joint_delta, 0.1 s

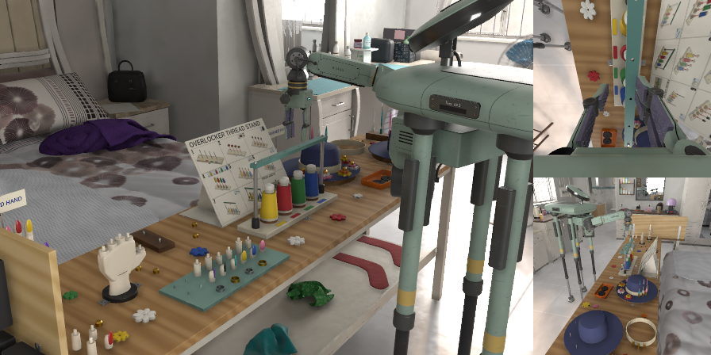R joints 52 116 -77 89 -64 102 -65, 728 -22 287, 0 0 -100, 96 30 0, 43. Torso joints 620. Base. Camera -741 1205 786, 76 -57 -32, -60 -80 0

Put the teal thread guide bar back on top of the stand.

R568507545573529506522536 B500500500
